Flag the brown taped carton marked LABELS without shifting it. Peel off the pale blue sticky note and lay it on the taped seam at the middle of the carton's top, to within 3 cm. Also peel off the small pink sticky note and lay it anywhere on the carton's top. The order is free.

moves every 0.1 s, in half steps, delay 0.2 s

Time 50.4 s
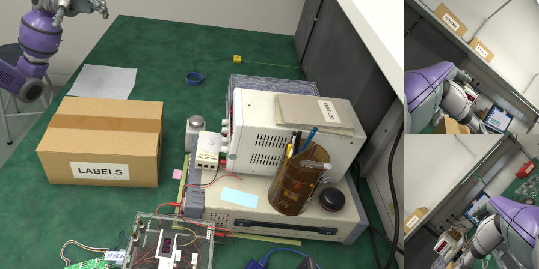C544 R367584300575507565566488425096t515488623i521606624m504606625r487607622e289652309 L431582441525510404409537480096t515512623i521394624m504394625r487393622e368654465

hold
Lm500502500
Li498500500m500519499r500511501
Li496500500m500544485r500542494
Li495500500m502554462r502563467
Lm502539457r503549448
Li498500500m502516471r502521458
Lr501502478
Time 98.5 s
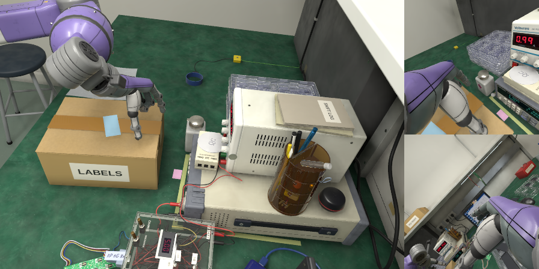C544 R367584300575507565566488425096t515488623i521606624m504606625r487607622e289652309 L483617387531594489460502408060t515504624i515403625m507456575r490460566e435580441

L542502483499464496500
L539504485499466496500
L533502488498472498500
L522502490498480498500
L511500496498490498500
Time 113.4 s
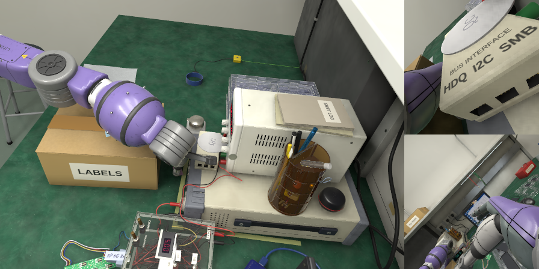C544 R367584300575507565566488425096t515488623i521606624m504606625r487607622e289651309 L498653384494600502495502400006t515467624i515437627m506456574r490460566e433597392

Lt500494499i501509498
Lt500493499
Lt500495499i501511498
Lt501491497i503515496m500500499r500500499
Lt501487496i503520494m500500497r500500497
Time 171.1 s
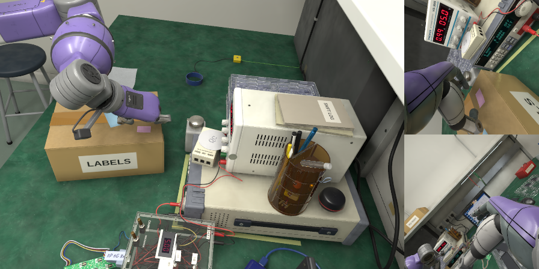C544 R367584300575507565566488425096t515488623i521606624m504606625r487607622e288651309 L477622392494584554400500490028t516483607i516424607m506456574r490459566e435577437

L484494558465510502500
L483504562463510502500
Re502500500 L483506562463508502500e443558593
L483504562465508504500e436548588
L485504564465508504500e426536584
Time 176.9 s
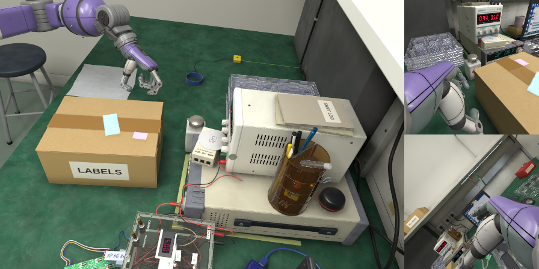C544 R367584300575507565566488425096t515488623i521606624m504606625r487607622e289651309 L468628429490586451402500520028t516483607i516423608m506456574r490459566e385605492

L494426509e517482497
L495448507e511488498
L497474504
L500490500
hold
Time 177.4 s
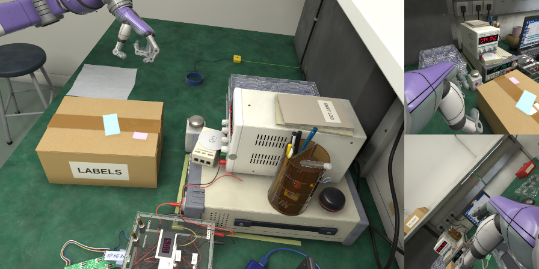C544 R367584300575507565566488425096t515488623i521606624m504606625r487607622e289651309 L466606432489587451402500520028t516483607i516423608m506456574r490459566e388600491

hold
hold
hold
hold
hold
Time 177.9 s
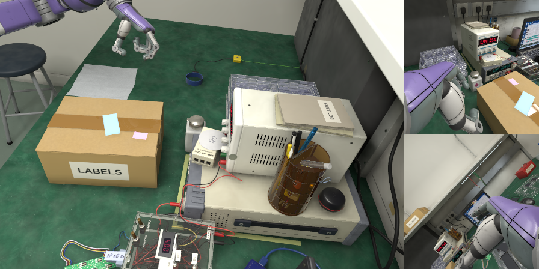C544 R367584300575507565566488425096t515488623i521606624m504606625r487607622e288651309 L466605432489586451402500521028t516483607i516423608m506456574r490459566e389600491

hold
hold
hold
hold
hold
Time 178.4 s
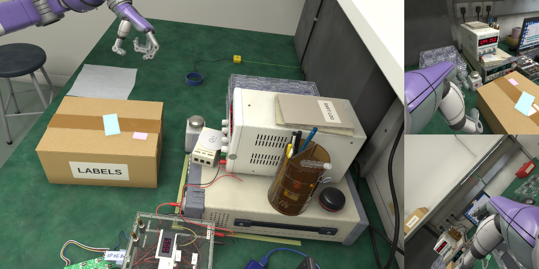C544 R367584300575507565566488425096t515488623i521606624m504606625r487607622e288651309 L466605432489586451402500521028t516483607i516423608m506456574r490459566e389600491

done
